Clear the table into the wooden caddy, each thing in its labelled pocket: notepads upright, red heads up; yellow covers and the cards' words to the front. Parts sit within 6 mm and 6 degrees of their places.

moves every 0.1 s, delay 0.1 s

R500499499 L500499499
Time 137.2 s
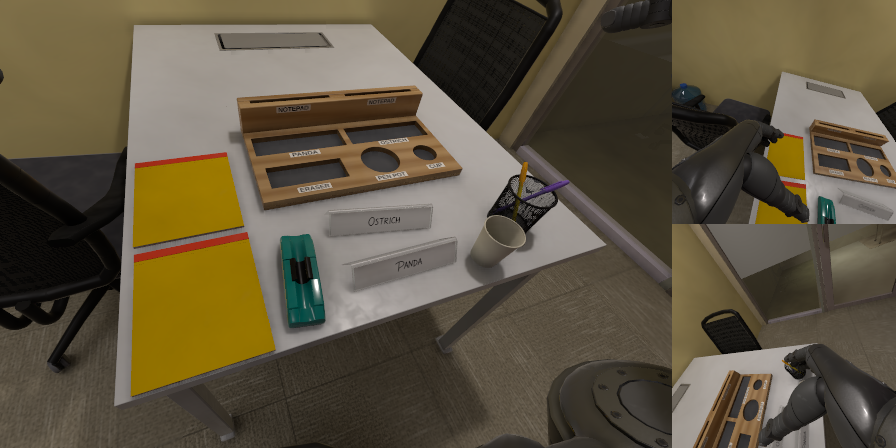C550 R566517316467556576595522524096t515488623i521606624m504606625r487607622l472604602e624513245 L441530309562568539564484425096t515512623i521394624m504394625r487393622l472396602e382546231 E469539

R500497499 L500497499
R500492498e502494501 L500491498e503496501
R501486497501500500500e504485501 L500484497501500500500e505491500
R501480497e505477500 L501478497e507485498
R501476497e503472499 L501476497e508481498
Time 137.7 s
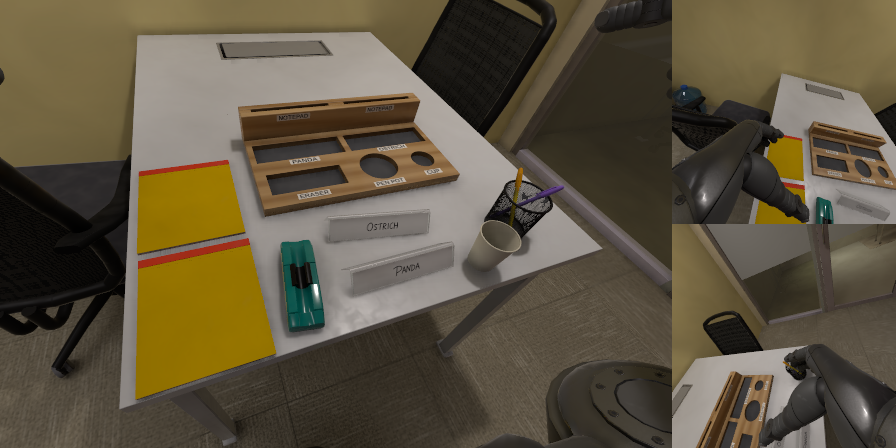C549 R565517317467556576594522525096t515488623i521606624m504606625r487607622l472604602e623515248 L439530311562568539564484425096t515512623i521394624m504394625r487393622l472396602e382548234 E469539

R500472498e501470499 L500472499e508479500
R499473499e502471499 L499474500e508479499
R499478500e502473499 L500479500e506481497
R499479500e502474498 L499480500e506482496
R499479500e502474498 L499480500e505481496
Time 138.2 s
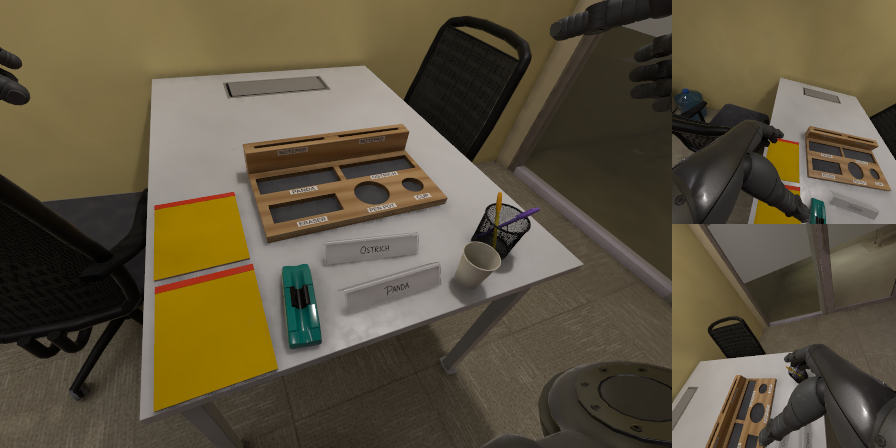C546 R561518324467556576594522525096t515488623i521606624m504606625r487607622l472604602e620514255 L435531317562568540565484425096t515512623i521394624m504394625r487393622l472396602e382551239 E469539

R499481500e502475498 L499481499e505483496
R499480500e502475499 L499480500e505482497
R499480500e502475499 L499480500e505482497
R499479500e501474499 L499480500e505482498
R499479500e501474499 L499480500e505482498
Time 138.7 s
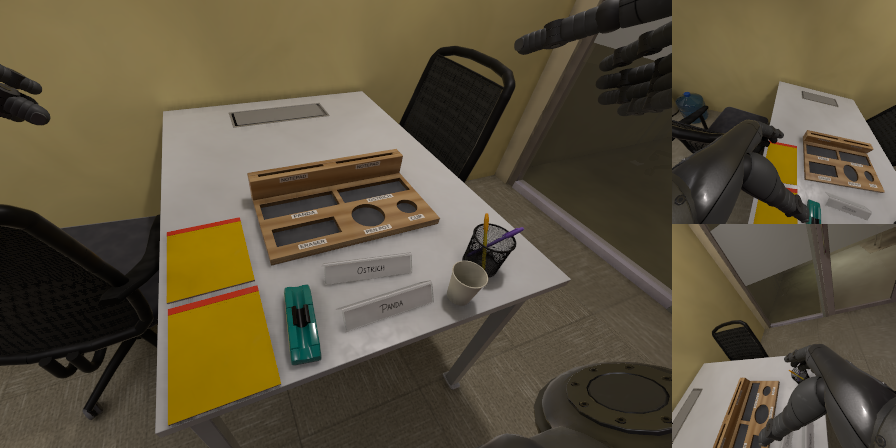C543 R557520330467556576594522526096t515488623i521606624m504606625r487607622l472604602e617513260 L432533322562568540565485425096t515512623i521394624m504394625r487393622l472396602e381554243 E469539

R498478500e501474499 L498479501e505481498
R498479501e501474499 L498481501e505482498
R498479501e500474500 L499480501e505481499
R499478501e500474500 L499479501e505481500
R499478501e500474500 L498479501e505482500
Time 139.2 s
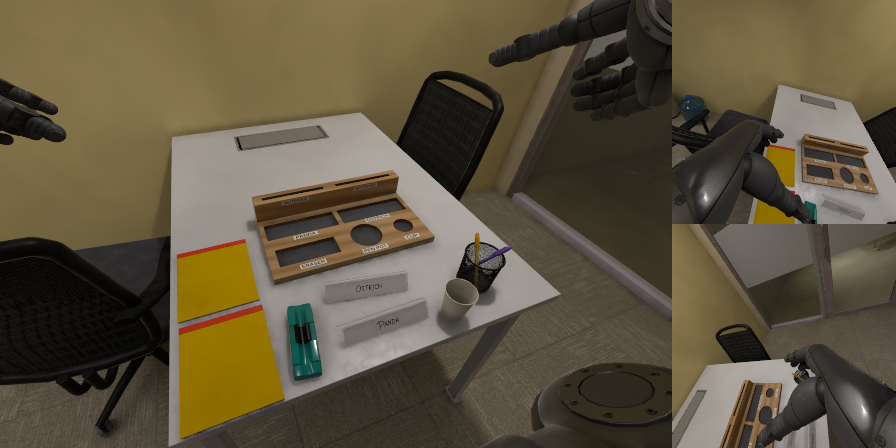C541 R554522335467556576594522526096t515488623i521606624m504606625r487607622l472604602e614512264 L429535327562568540565484426096t515512623i521394624m504394625r487393622l472396602e381557246 E469539

R498481501e501475501 L498482500e505484500
R498485500499500500500e501477502 L499486500e504487499
R498490500e501485502 L499491500499500500500e504493501
L498496501e503499503
R499499501
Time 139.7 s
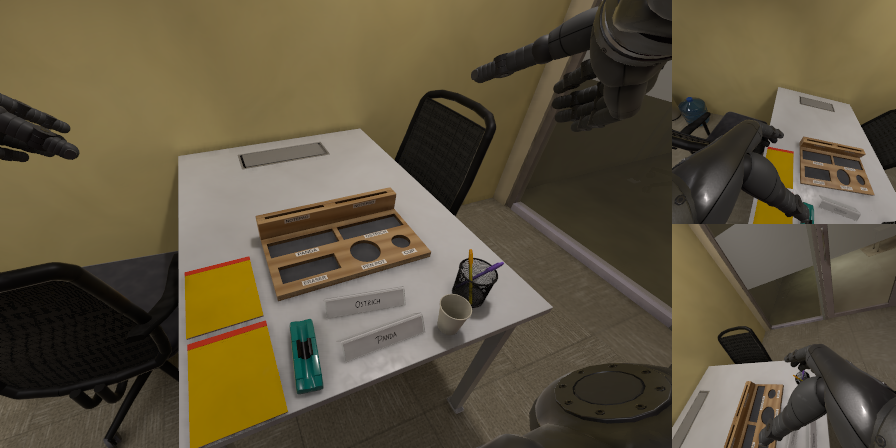C540 R552525339467556576594522525096t515488623i521606624m504606625r487607622l472604602e613510268 L427538330562568539565484426096t515512623i521394624m504394625r487393622l472396602e382560249 E469539

L499499500
hold
hold
B500499499
B503491491
B508477478
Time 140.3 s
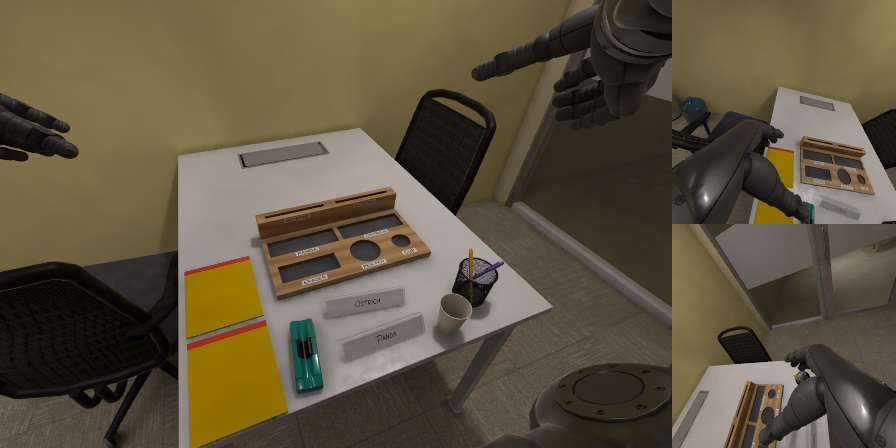C540 R552525339467556576594522525096t515488623i521606624m504606625r487607622l472604602e613510268 L427538330562568539565484426096t515512623i521394624m504394625r487393622l472396602e382560250 E469539

B513463466
B515455458
B515452456
B514455459
B511467469
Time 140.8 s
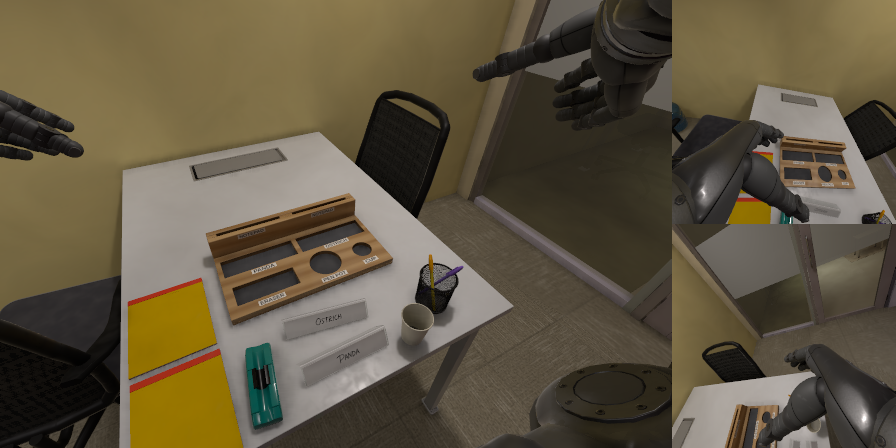C540 R553525339467557575594522525096t515488623i521606624m504606625r487607622l472604602e614511268 L427538331562568539565484426096t515512623i521394624m504394625r487393622l472396602e383560250 E469539

B506481482
hold
hold
hold
hold
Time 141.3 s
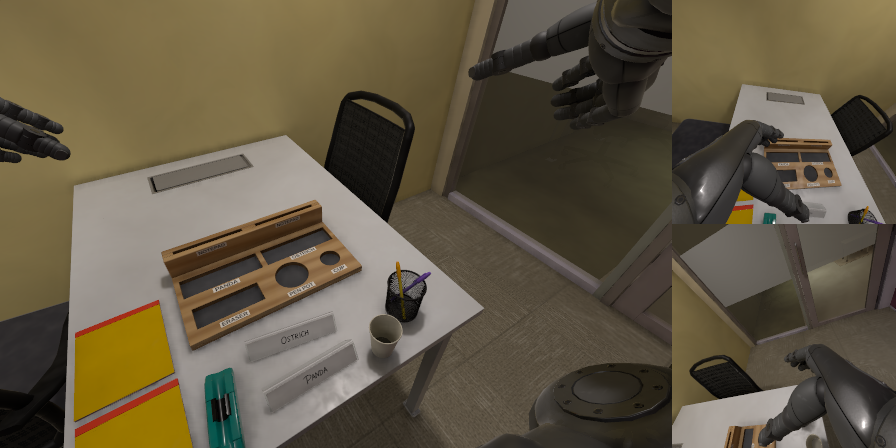C540 R551524338467556576594522526096t515488623i521606624m504606625r487607622l472604602e612509267 L425538330562568539565484426096t515512623i521394624m504394625r487393622l472396602e381561248 E469539

hold
R503501504
hold
hold
hold
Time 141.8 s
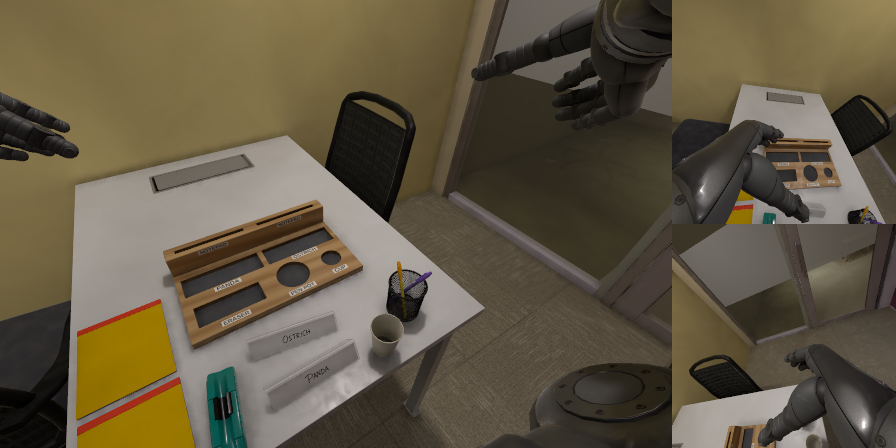C540 R552525339466556575594522525096t515488623i521606624m504606625r487607622l472604602e613510267 L427538330562568539565484426096t515512623i521394624m504394625r487393622l472396602e382560249 E469539

hold
E502501
E519509
E548523
E580539
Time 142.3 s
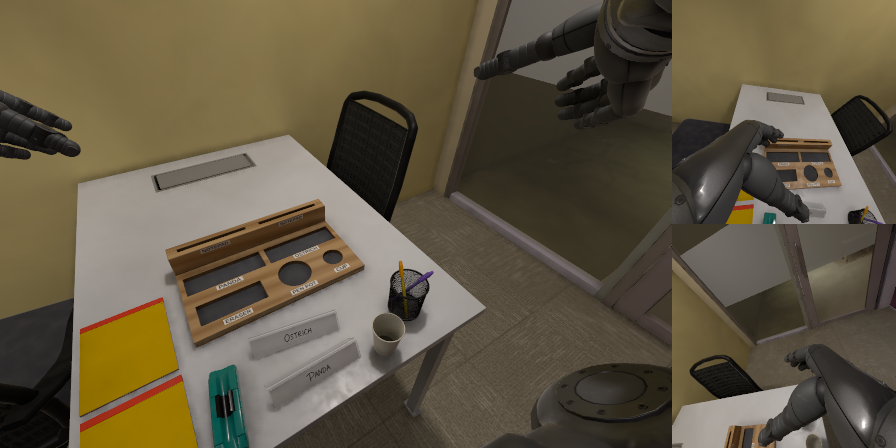C540 R554524338468556576595522524096t515488623i521606624m504606625r487607622l472604602e614510266 L428538332562568538564484425096t515512623i521394624m504394625r487393622l472396602e383560252 E470539

E600549
E600550
E580540
hold
hold
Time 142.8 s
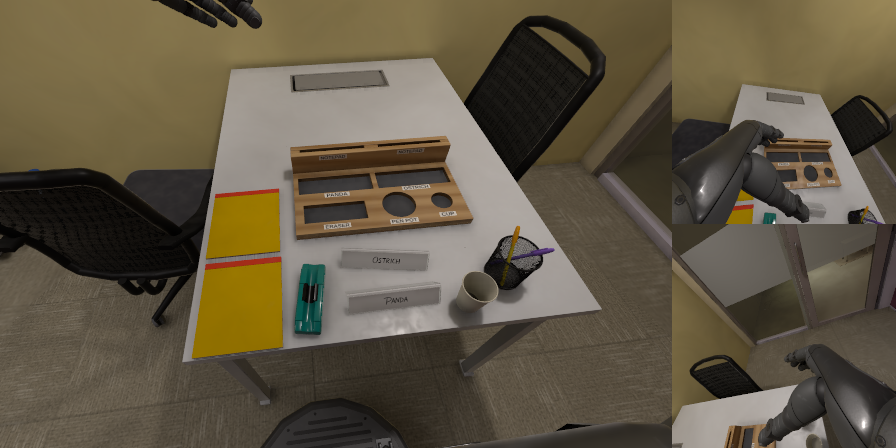C553 R596520306504556583596522480096t515488623i521606624m504606625r487607622l472604602e619505215 L480533355573568507525484404096t515512623i521394624m504394625r487393622l472396602e404556303 E495552

hold
hold
hold
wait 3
R499500501500500501500
R498502503499499503500
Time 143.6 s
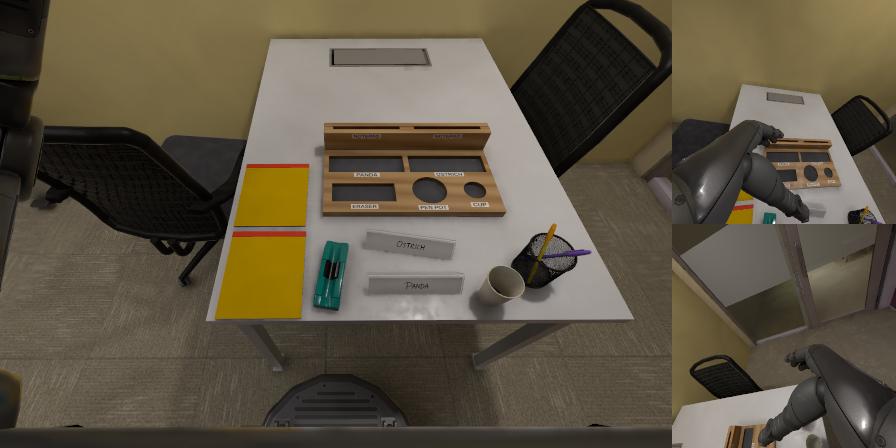C556 R602519299511556582594522473096t515488623i521606624m504606625r487607622l472604602e617505206 L490533357573568501517484403096t515512623i521394624m504394625r487393622l472396602e410555311 E500554

R497504505498498507500
R495505507498498510500
R494507509498497513500
R492509510497496516500e512510514
R491510511496495519500e514513517
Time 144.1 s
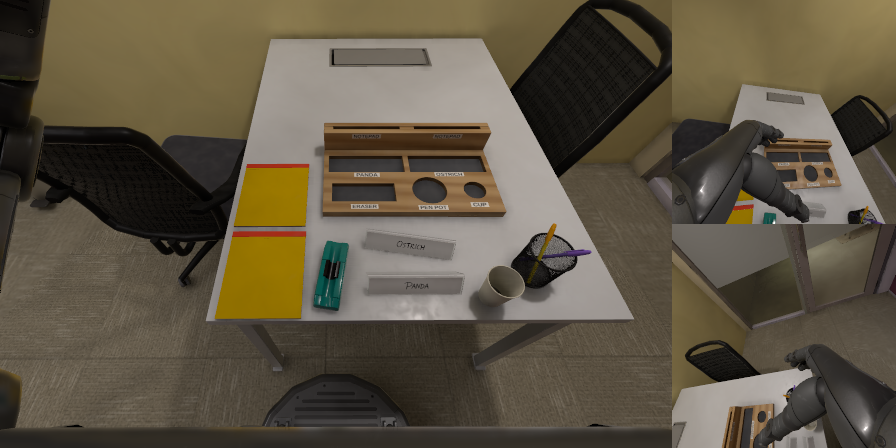C556 R599523302498560580590537475096t515488623i521606624m504606625r487607622l472604602e619506209 L490533357573568501517484403096t515512623i521394624m504394625r487393622l472396602e410555311 E500554

R489510513495495522500e515514518
R487510514494494525500e515517520
R485509514494493528500e516520521
R484508515494493531500e517524522
R483505515493493535500e516526524
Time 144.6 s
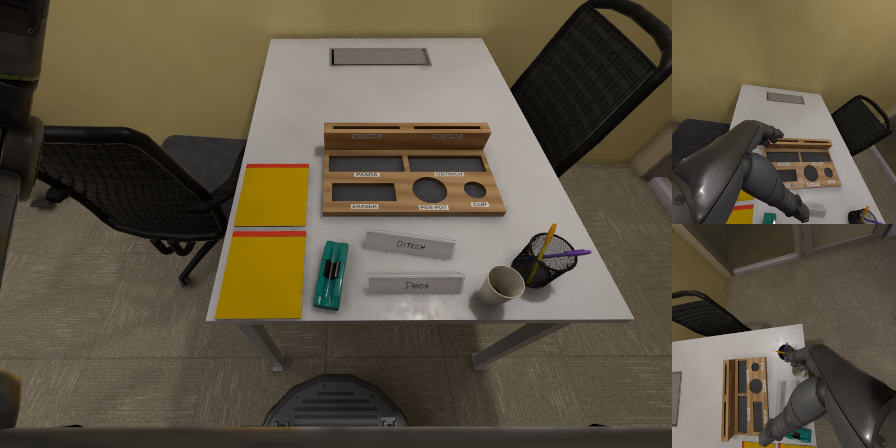C556 R592528308462558573568571479096t515488623i521606624m504606625r487607622l472604602e627515219 L490533357573568501517484403096t515512623i521394624m504394625r487393622l472396602e410555311 E500554

R480503515493492538500e515530525
R477498513493491540500e514533524
R472492510494491541500e512534523
R467484505495490541500
R463478498495490540500
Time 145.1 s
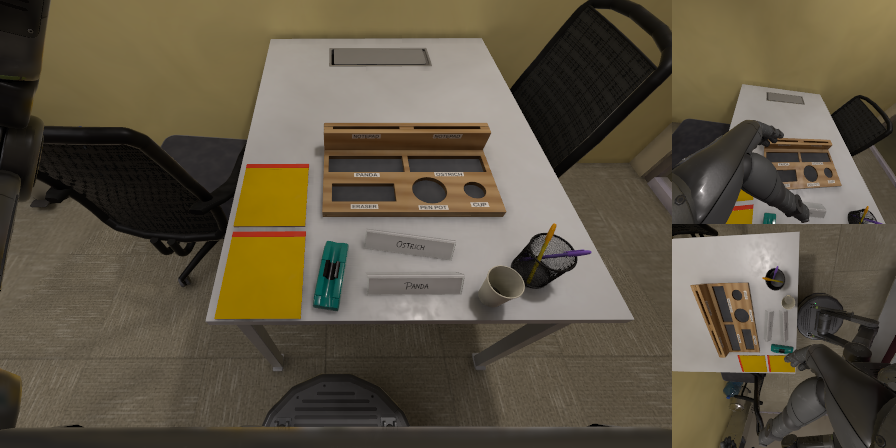C556 R578526315422522558509596474096t515488623i521606624m504606625r487607622l472604602e635530231 L490533357573568501517484403096t515512623i521394624m504394625r487393622l472396602e410555311 E500554

R462471492494490540500
R463465487493490541500
R470461485491490541500
R479458485488490541500
R490455486485490542500e501527508 Le500500500
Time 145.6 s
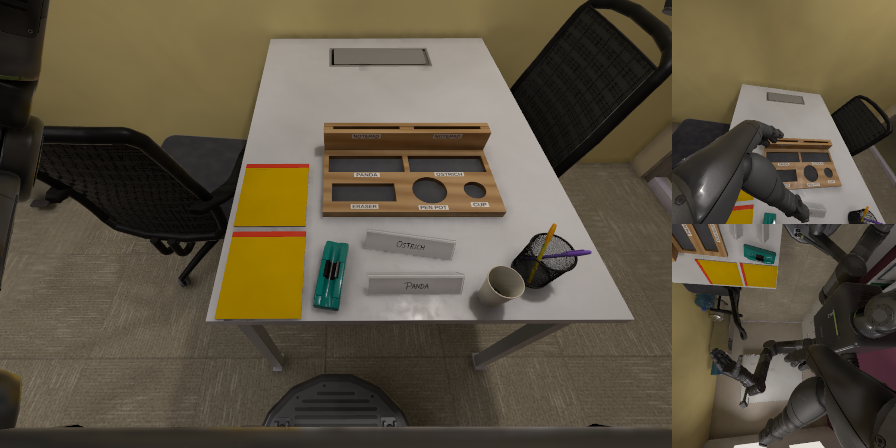C556 R561507310417467545448574458096t515488623i521606624m504606625r487607622l472604602e637544238 L490533357573568501517484403096t515512623i521394624m504394625r487393622l472396602e410555311 E500554

R500456489481491542500
R511460493478491541500
R519463497476490541500e498529502
R527471504474489540500e497528500
R531480511472490537500e496529499
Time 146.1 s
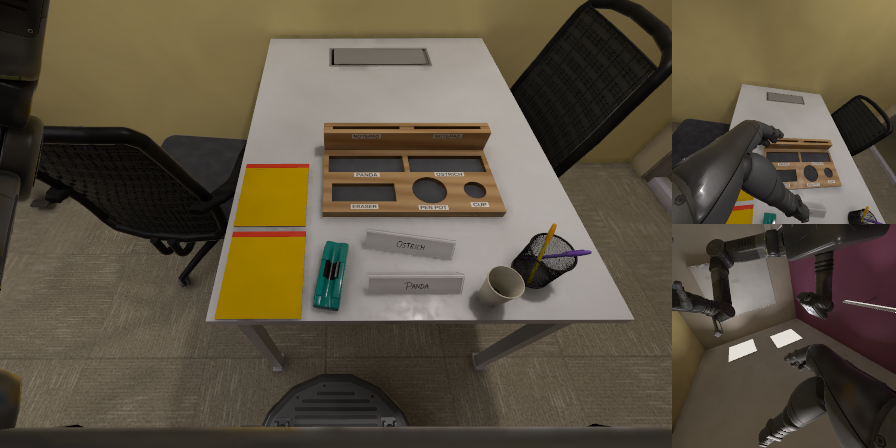C556 R568485307449433555426501432096t515488623i521606624m504606625r487607622l472604602e637559241 L490533357573568501517484403096t515512623i521394624m504394625r487393622l472396602e410555311 E500554

R535489520470492536500e495530498
R536503532468497533500e495528494
R532518541468505525500e495524493
R525531544468512514500e496518492
R518542542469516505500e496514491
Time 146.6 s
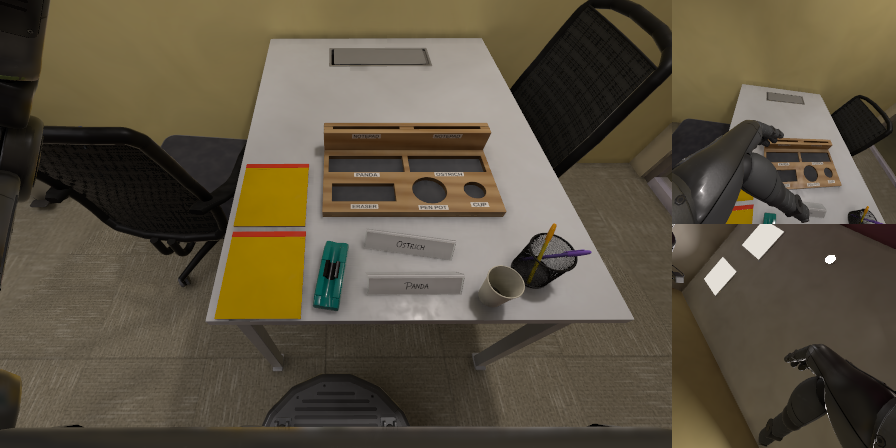C556 R588487324483453587449429451096t515488623i521606624m504606625r487607622l472604602e635572239 L490533357573568501517484403096t515512623i521394624m504394625r487393622l472396602e410555311 E500554

R512550536470516498500e497511490
R507556530470514493500e497509490
R504560522470510491500e497508490
R500563513470506488500e497507489
R497564505471503487500e498506489
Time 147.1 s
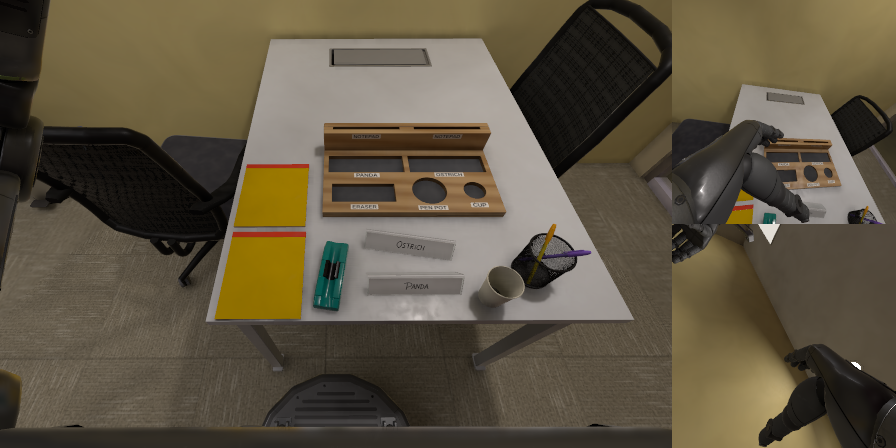C556 R595518341505506600438422507096t515488623i521606624m504606625r487607622l472604602e633578234 L490533357573568501517484403096t515512623i521394624m504394625r487393622l472396602e410555311 E500554

R494563497472500486500e498505489
R492561490474497485500e497504491
R490557484475494485500
R490553479476492486500
R489549474478490486500
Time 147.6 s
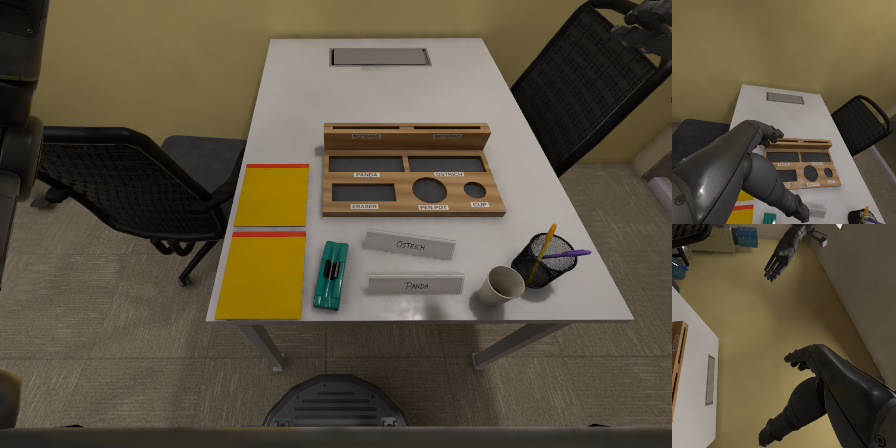C556 R592552337508549587420451535096t515488623i521606624m504606625r487607622l472604602e631581228 L490533357573568501517484403096t515512623i521394624m504394625r487393622l472396602e410555311 E500554

R489544471480488487500
R490539470482487488500
R492533469484487489500
R492528469486487490500
R493524470487487491500
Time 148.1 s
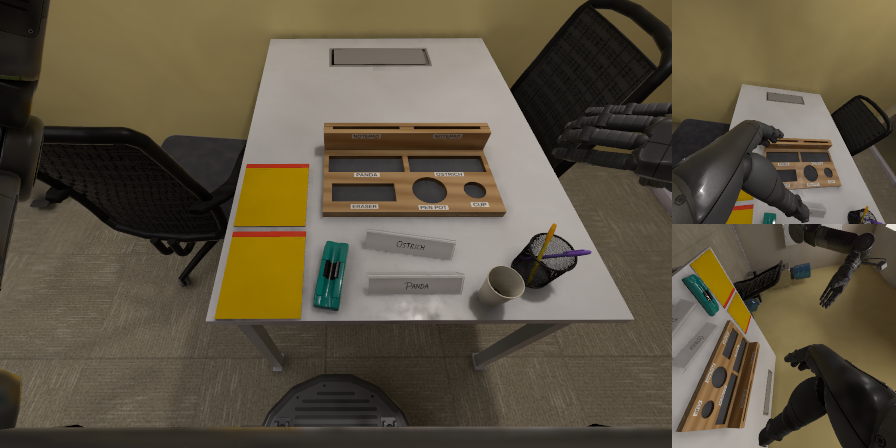C556 R587574321505573568406481527096t515488623i521606624m504606625r487607622l472604602e630583223 L490533357573568501517484403096t515512623i521394624m504394625r487393622l472396602e410555311 E500554

R494521472488487492500
R495516475490489494500
R495513478491490495500
R496510481493491496500
R497507484495493497500
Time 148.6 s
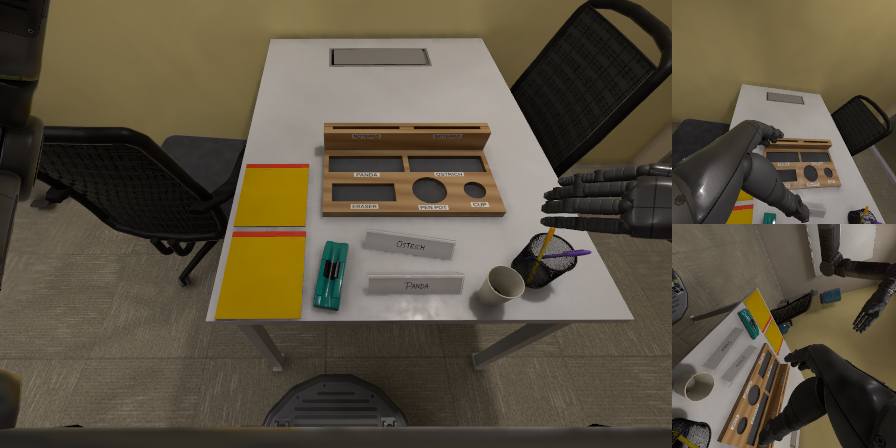C556 R585585307502584554400496508096t515488623i521606624m504606625r487607622l472604602e629583220 L490533357573568501517484403096t515512623i521394624m504394625r487393622l472396602e410555311 E500554

R498505487496494498500
R498503492497496498500e501497498
R499501496e501495499
hold
hold
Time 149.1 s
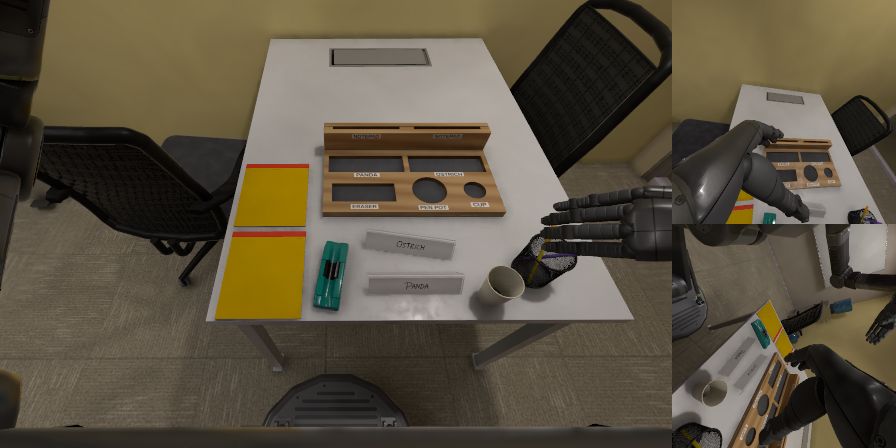C556 R584587302500586550400500501096t515488623i521606624m504606625r487607622l472604602e629583219 L490533357573568501517484403096t515512623i521394624m504394625r487393622l472396602e410555311 E500554

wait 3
R498499500
hold
hold
R500504501t500501500i500499500m500499500r500499500l500499500 L496505500501500501500
R502511503t500505501i500495501m500495500r500495500l500497502 L491511500503501503500
R504520506i500494501 L485521499505501505500
R506529508t500504501m500495500r500495500 L479529499507502507500
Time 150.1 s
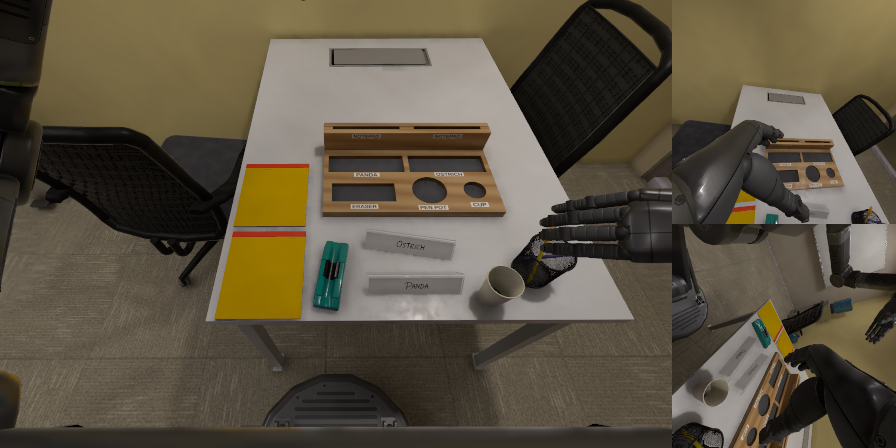C556 R585589302500586550400500501096t515490623i521603625m504605625r488605622l472603603e628584218 L489535357572570502517486402096t515512623i521394624m504394625r487393622l472396602e408556310 E500554

R507538508t500506501i500497500m500499500l500497501 L475538499508503508500
R506543507t500502500i500499500m500498500e492509489 L472543500510503510500
R502546503499499500500i500501500e492508488 L471546499510503511500
R498545498t500498500i500501500l501498501e490510487 L471545498510503510500
R494545495e488513486 L470546499510503510500
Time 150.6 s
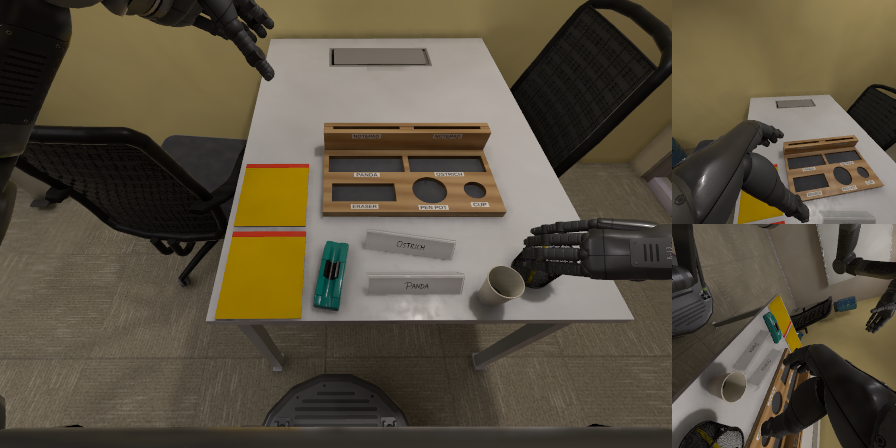C556 R588610306500587550400500501089t515495624i521599625m504600625r488600622l472599605e625588213 L476555357560579511513504401096t515512623i521394624m504394625r487393622l472396602e395569300 E500554

R490543494e488513486 L470547499510503511500
R490536496 L471546499510502511500
R492529498l500501500 L471546499511502510500
R495520502 L471547499511503510500
R498512504l499502499 L472546499510503511500
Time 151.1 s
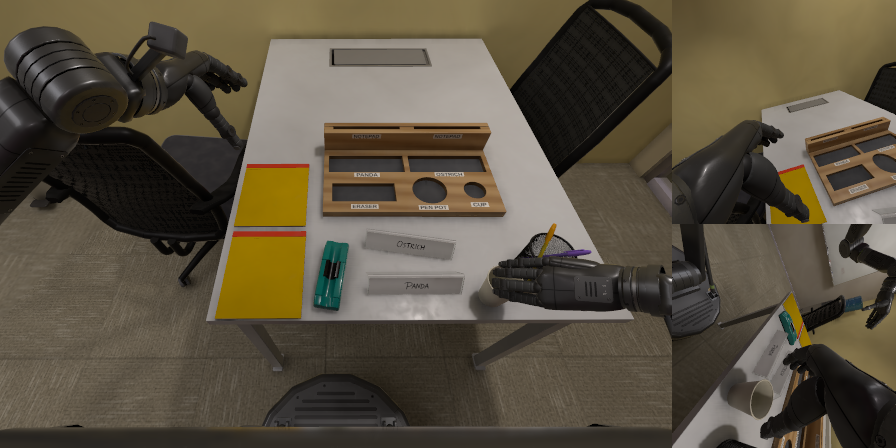C556 R584631304500587550400500500090t515494625i521599625m504599625r488600622l473598606e620594208 L460580357545586525506525403096t515512623i521394624m504394625r487393622l472396602e381579280 E500554

R500506503500500499500 L472547500510503511500
L471548500510503511500e485500466
L470548500510502510500
L471547500510502510500
L472547500511503511500
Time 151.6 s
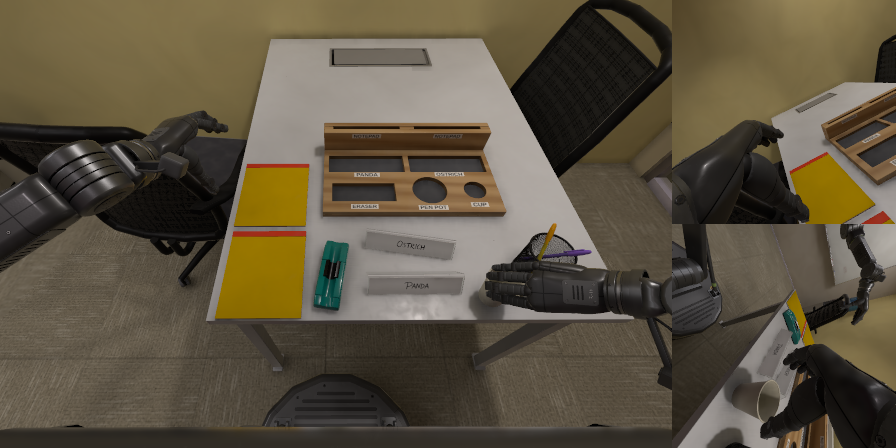C556 R584634305501587550400500500090t515494625i521599625m504599625r488600622l473597606e619595209 L445605357530587539494543410096t515512623i521394624m504394625r487393622l472396602e372581262 E500554

L472546500511503511500
L475542499509502509500
L479535500507502508500
L485526500505502506500
L490517500504501504500
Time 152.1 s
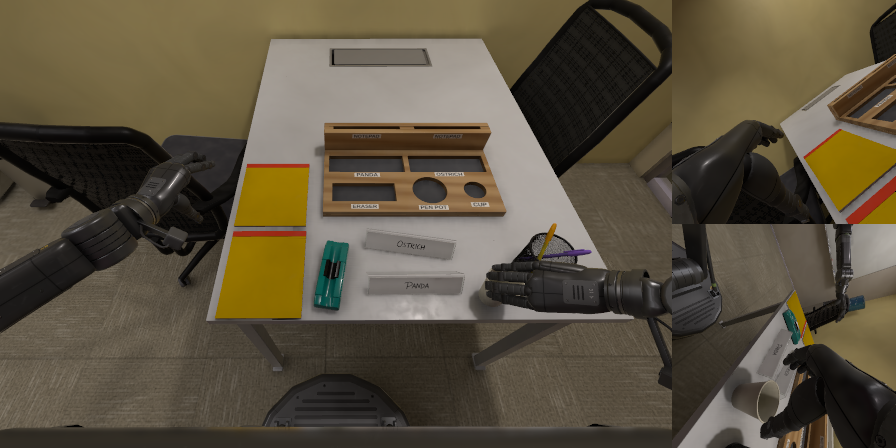C556 R584634305500587550400500500090t515494625i521599625m504599625r488600622l473597606e620595209 L431627357518583553481555419096t515512623i521394624m504394625r487393622l472396602e372588250 E500554

L495508501
hold
hold
hold
hold
hold
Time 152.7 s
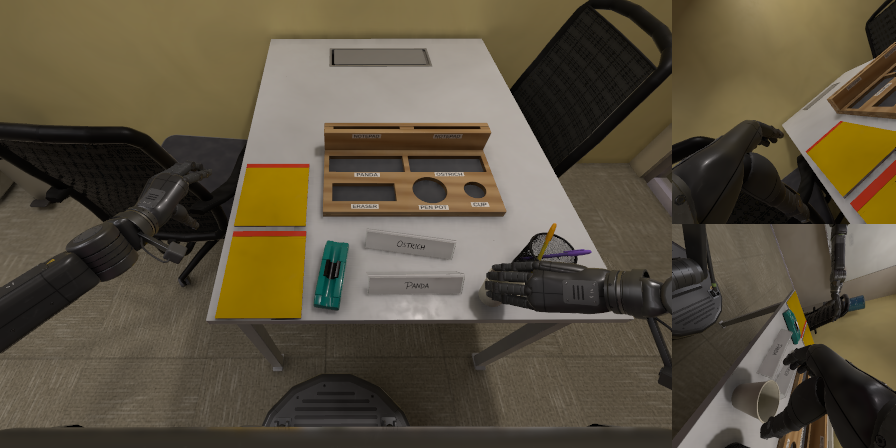C556 R584634305501587550400500500090t515494625i521599625m504599625r488600622l473597606e619595209 L428632357515582556478558421096t515512623i521394624m504394625r487393622l472396602e374591247 E500554

hold
R501500502 L501499502
hold
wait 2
R500505504t500502500i500498500r500496500l499500500
R499511507t500510502i500494501m500497500
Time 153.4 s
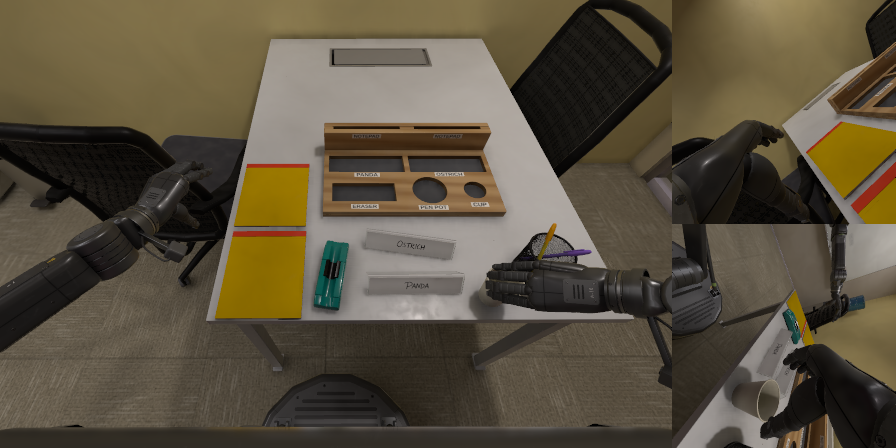C556 R584634305500587550400500500090t515494625i521599625m504599625r488600622l473597606e620595209 L428631358515582556478558421096t515512623i521394624m504394625r487393622l472396602e374591247 E500554

R499520512t500501500i500498500m500498500r500499500l500501500
R500527516t500505500i500497500m500498500r500499500
R501529518t500519500i500490501m500495500
R500525516t500498499i500501500m500499500
R500517511t500493499
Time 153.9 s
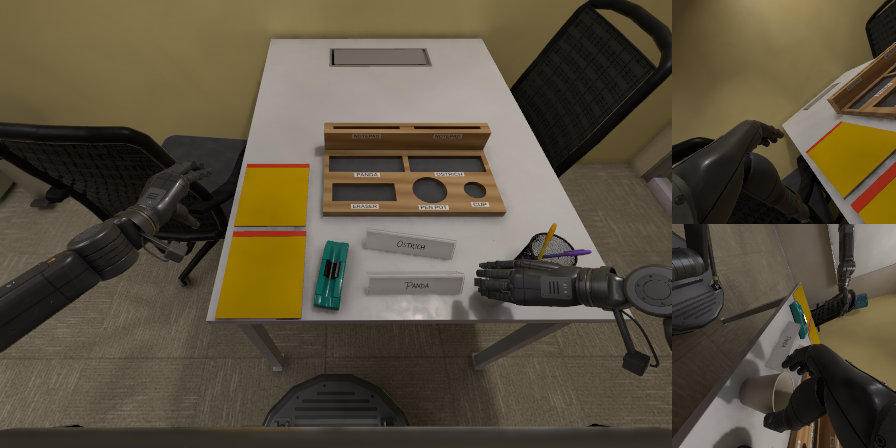C556 R584646312500587550400500500068t515509626i521590626m504595625r488596622l472597606e619599215 L428631358515582555478558421096t515512623i521394624m504394625r487393622l472396602e374591247 E500554

R500511507m500501500
hold
hold
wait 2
Rt500501500i500499500m500497500r500497500
Rt500504500i500496500m500495500r500495500l500498501
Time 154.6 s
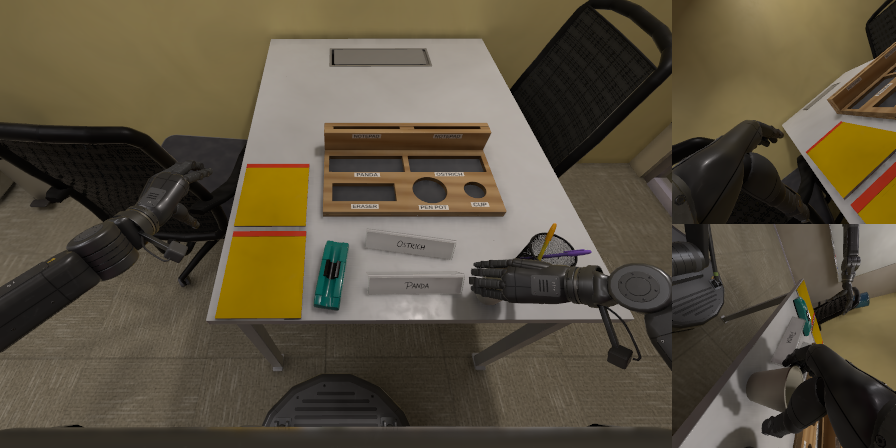C556 R584650314501587550400500500082t515498625i521596626m504596625r488596622l472597606e618601218 L428631358515582555478558421096t515512623i521394624m504394625r487393622l472396602e374591247 E500554

Rm500495500r500495500
Rt500503500i500497500m500495500r500495500l500497501
Rt500503500i500496500m500495500r500495500l500496502
Rt500503500m500495500r500495500
Rt500503500i500496500m500495500r500495500l500494502
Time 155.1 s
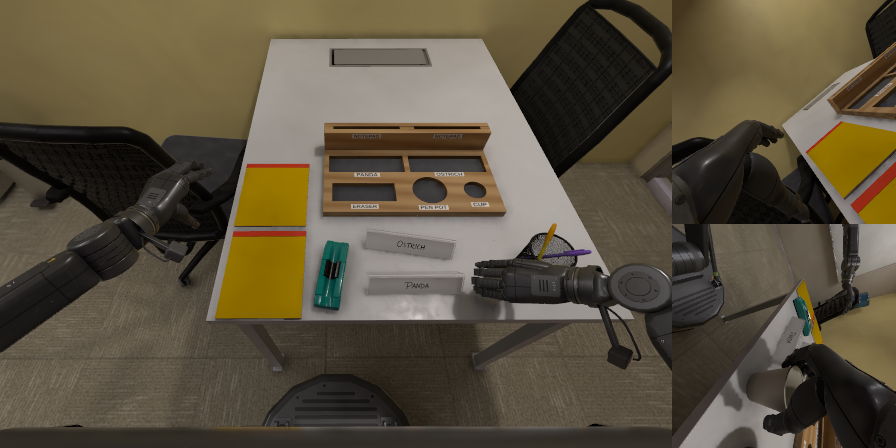C556 R584650314500587550400500500070t515503625i521590626m504587625r488588622l472593608e618601218 L428631358515582555478558421096t515512623i521394624m504394625r487393622l472396602e374591247 E500554

Rt500503500i500497500m500495500r500495500l500492501
Rt500503500i500496500m500495500r500495500
Rt500503500i500496500m500495500r500495500l500496500
Rt500503500i500496500m500495500r500495500l500496500
Rt500504500i500496500m500495500r500495500l500495500
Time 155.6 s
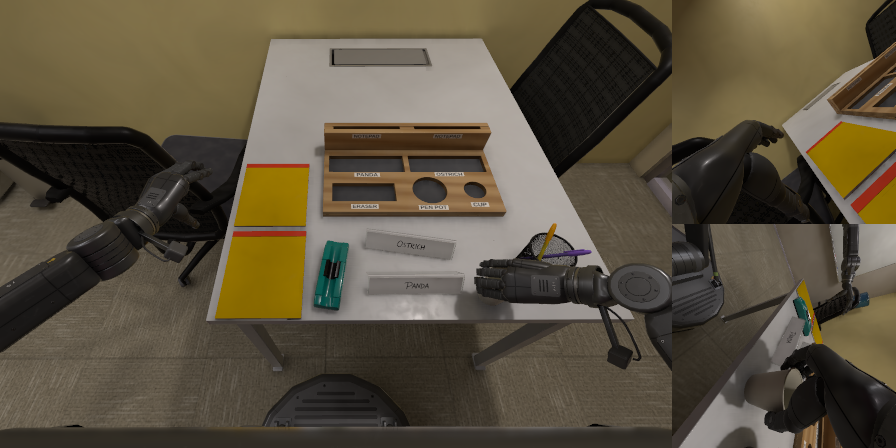C556 R584650314500587550400500500060t515507625i521584626m504580625r488580622l472583609e618601218 L428631358515582555478558421096t515512623i521394624m504394625r487393622l472396602e374591247 E500554

Rt500499500i500496500m500501500r500495500
Ri500496500m500501500r500495500l500496500
Ri500495500r500495500l500495500
Ri500495500r499500500
Ri500494500r500501500l500495500
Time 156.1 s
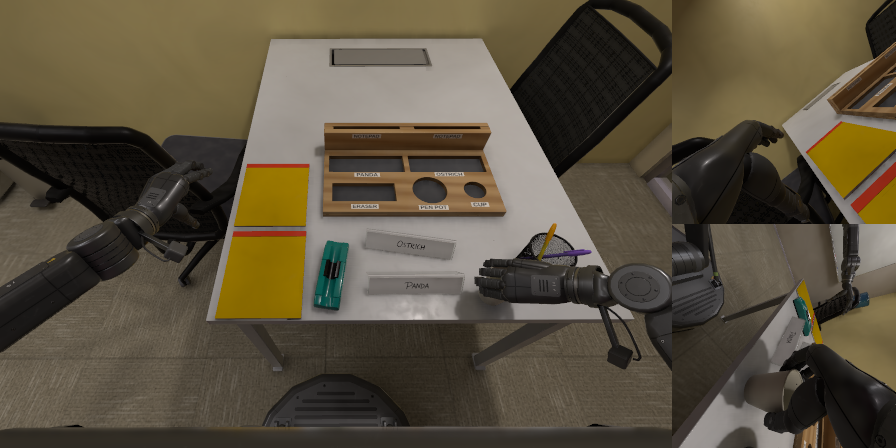C556 R584650314500587550400500500058t516505625i521578626m504580626r488573622l472576609e618601218 L428631358515582555478558421096t515512623i521394624m504394625r487393622l472396602e374591247 E500554

Rt500503500i500499500m500499500r500499500l501500500
Rt500506500i500499499m500498499r500499500l500501500
Ri500498499l500501500
Rm500498500r500499500
Ri500496500l500499500
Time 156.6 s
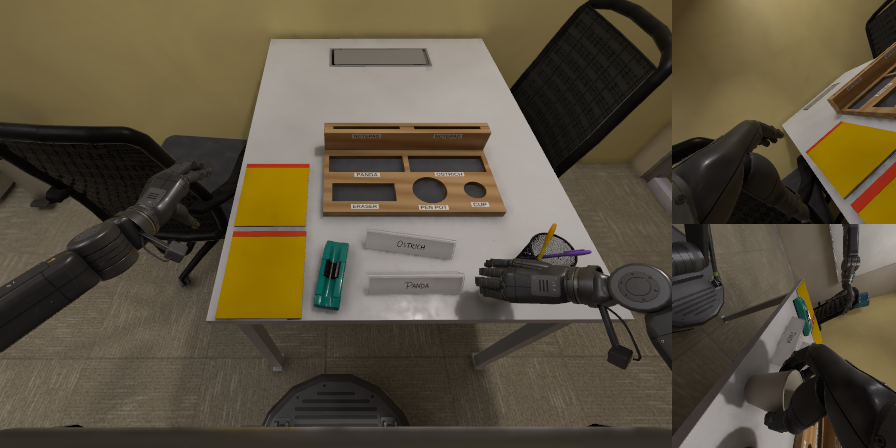C556 R584650314501587550400500500056t515507625i521577625m504578625r487573622l472574609e618601218 L428631358515582555478558421096t515512623i521394624m504394625r487393622l472396602e374591247 E500554

hold
Rt500505500m500499500
R500496501
R500492502
R500484505
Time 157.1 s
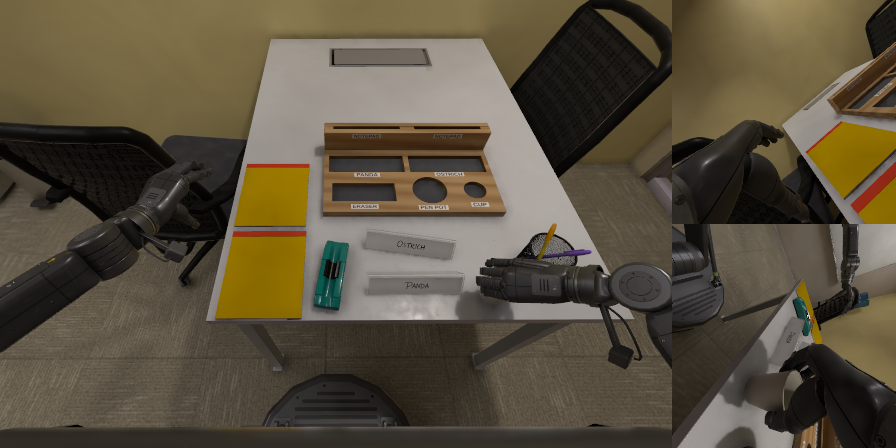C556 R584649315501587550400500500054t515508625i521576626m504577625r487573622l472574609e618601218 L428631358515582555478558421096t515512623i521394624m504394625r487393622l472396602e374591247 E500554

R501477510500501500500
R502471518500502500500
R503469527500503500500t500505500i500495500m500498500r500499500l500499500
R504473535500504500500
R504479543500505500500
